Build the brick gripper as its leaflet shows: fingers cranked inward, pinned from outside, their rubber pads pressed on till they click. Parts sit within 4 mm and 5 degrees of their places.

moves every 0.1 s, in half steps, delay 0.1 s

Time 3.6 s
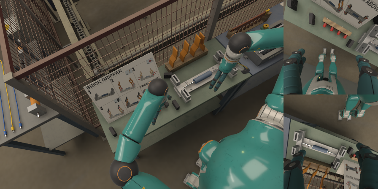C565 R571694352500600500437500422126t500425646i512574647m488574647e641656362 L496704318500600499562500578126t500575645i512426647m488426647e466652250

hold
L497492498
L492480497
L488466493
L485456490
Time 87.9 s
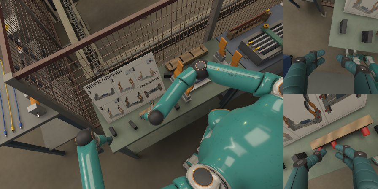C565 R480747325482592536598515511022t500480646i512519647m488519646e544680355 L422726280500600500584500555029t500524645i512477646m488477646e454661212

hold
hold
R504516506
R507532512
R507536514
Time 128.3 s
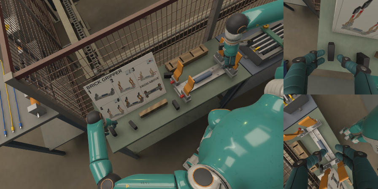C565 R578688368513599499497500400022t500480645i512519647m488519646e643638386 L421747305500600500584500555030t500525645i512477646m488477646e448676237

L502542500500498500500
L502536500t500496500i500504500m500504500
L502524500
L500510500t500495500i500505500m500504500
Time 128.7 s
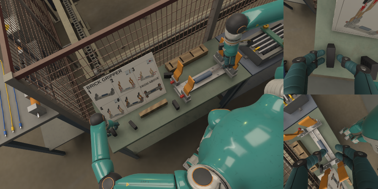C565 R578689369514599499497500400022t500480645i512519647m488519646e643638386 L422755305500600500583500555026t500522645i512479646m488479646e448680237

Lt500496500i500505500m500504500
Lt500496500i500504500m500504500
Lt500496500i500505500m500504500
Lt500499500i500501500m500501500
Lt500490496i500508497m500507497
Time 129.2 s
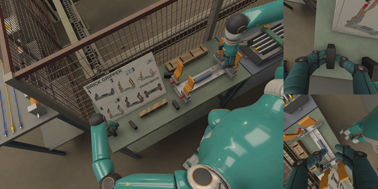C565 R578688368513599499497500400022t500480645i512519647m488519646e643638386 L422755305500600500583500555019t500519646i512483647m488482647e448680237

Lt500480491i500516494m500515494
Lt500473486i500521491m500520491
Lt500475487
L500496502t500475487i500521491m500520492
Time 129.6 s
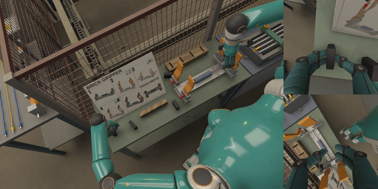C565 R578689369514599499497500400022t500480645i512519647m488519646e643638386 L422755305500600500583500555015t500516645i512484646m488484646e448680237

L502478502
L506458504t500476488
L523442514
L544436531498502500500
